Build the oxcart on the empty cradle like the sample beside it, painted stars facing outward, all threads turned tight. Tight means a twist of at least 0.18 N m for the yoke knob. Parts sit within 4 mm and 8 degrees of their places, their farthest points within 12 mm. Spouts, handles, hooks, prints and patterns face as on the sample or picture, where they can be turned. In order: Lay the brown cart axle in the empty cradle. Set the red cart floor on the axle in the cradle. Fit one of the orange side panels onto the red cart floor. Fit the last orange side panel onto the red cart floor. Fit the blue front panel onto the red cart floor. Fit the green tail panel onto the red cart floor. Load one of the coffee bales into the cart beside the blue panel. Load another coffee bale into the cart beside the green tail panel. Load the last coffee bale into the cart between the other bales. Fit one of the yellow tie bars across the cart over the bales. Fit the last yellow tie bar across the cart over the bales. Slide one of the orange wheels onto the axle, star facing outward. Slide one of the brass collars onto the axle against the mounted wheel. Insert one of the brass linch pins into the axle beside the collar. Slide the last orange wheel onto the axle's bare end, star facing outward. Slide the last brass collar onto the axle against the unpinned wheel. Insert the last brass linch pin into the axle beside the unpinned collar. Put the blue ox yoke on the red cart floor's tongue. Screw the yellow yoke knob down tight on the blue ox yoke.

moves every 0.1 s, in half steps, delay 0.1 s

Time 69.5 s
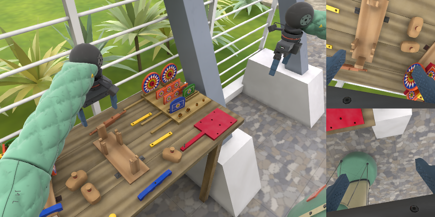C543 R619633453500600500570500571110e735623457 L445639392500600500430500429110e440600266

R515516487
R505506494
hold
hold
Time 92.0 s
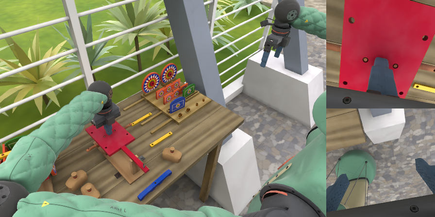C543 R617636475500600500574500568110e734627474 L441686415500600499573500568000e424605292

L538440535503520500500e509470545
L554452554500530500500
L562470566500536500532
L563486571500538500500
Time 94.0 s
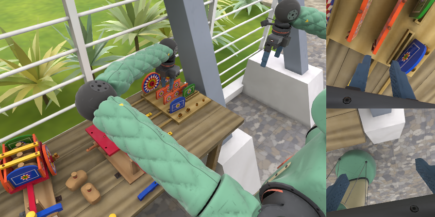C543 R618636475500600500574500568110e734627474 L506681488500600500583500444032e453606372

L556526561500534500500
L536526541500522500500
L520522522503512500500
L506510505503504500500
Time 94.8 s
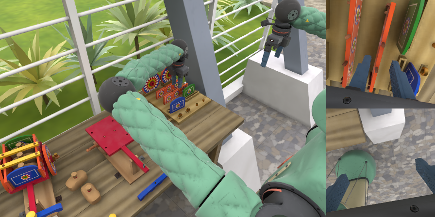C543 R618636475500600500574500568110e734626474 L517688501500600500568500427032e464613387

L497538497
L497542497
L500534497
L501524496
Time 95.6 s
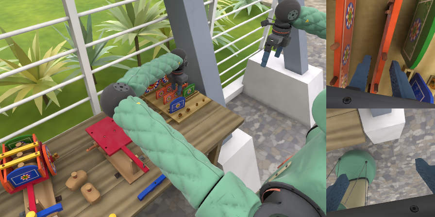C543 R618636475500600500574500568110e734626474 L517700501500600500567500426032e464620388

L500496497500500500468
hold
hold
hold
hold
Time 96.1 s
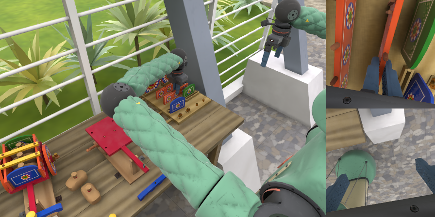C543 R618636475500600500574500568110e734626474 L517700501500600500567500426007e464620388

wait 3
L500490497
L500480497
L500466497
L498452493500498500500
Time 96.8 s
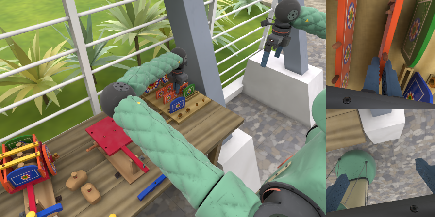C543 R618636475500600500574500568110e734626474 L517698501500600500567500426006e464619388

L484438479500490500500
L468430460500478500500e480462470
L454436446500470500500
L449450436500466500500
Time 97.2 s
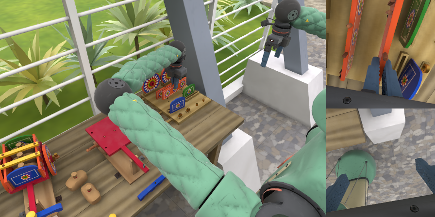C543 R618636475500600500574500568110e734626474 L513686497500600500574500432006e460611382

L446460434500462500500
L446466434500462500500
L448470435498462499500
L448472435498462499500e467484446
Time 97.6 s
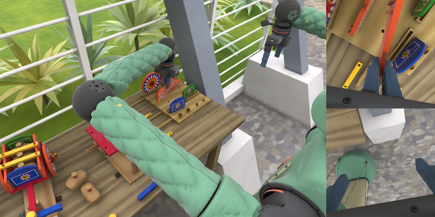C543 R617636475500600500574500568110e734627474 L502677483500600501589501455006e450604368

L446474434500464500500e470480443
L445476432500464500500
L443478434500462500500
L446480436500462500500
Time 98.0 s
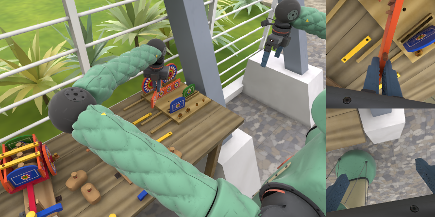C543 R618636475500600500574500568110e734627474 L490672469500600501598500482006e442599352

L446480434497462500500
L448482435497464500500e478490442
L446484434500464500500e479490438
L446484434500464500500e479494435
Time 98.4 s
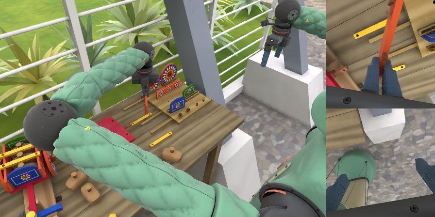C543 R617636475500600500574500568110e734627474 L478669455500600500599500511006e436595337

L446486434500462500500e482498440
L445488432500462500500e483498439
L445490432500462500500
L446494434500462500500
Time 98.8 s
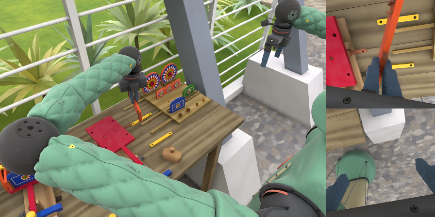C543 R618636475500600500574500568110e734627474 L466666441500600500592500538006e431593320

L445500435499462502500
L449504439499466502500
L463510453500476500500e493510465
L478516471498484499500e496508483
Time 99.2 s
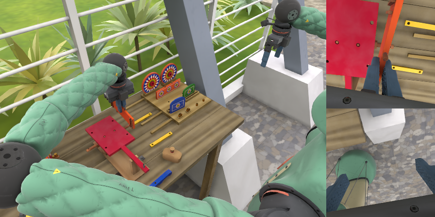C543 R618636475500600500574500568110e734627474 L454667427500600500578500563006e428595304

L490510487
hold
hold
hold
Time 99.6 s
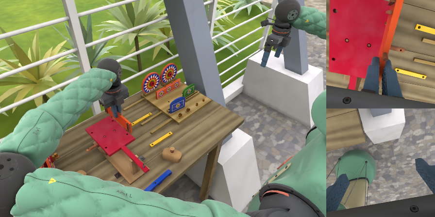C543 R618636475500600500574500568110e734627473 L451669424500600499573500568006e428595301

hold
hold
L501514498
L501528498
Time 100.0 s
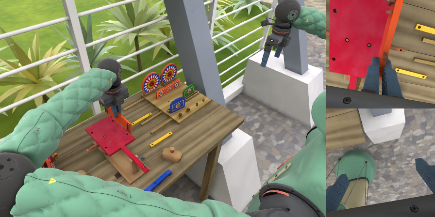C543 R617636475500600500574500568110e734627474 L451669424500600499573500568006e428595301

L501526498
L500514497
L500508497502500501500
L500508497
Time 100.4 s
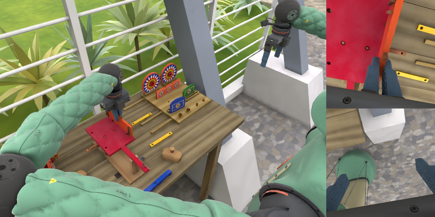C543 R617636475500600500574500568110e734627474 L451675424500600499573500568006e427598302

hold
hold
hold
L498512496
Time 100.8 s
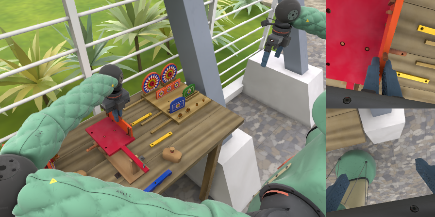C543 R618636475500600500574500568110e734627474 L451675424500600500573501568006e427598302

L497522495
L495530490
L493538489
L492542491
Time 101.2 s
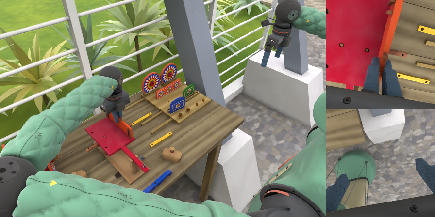C543 R618636475500600500574500568110e734627474 L451676424500600501574499568007e426599301

L492544491e497514513
L492538491
hold
hold
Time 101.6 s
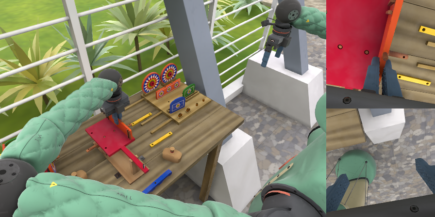C543 R618636475500600500574500568110e734626474 L451679423500600502574499568006e426600301

hold
L495526493
L498518496
L500508497
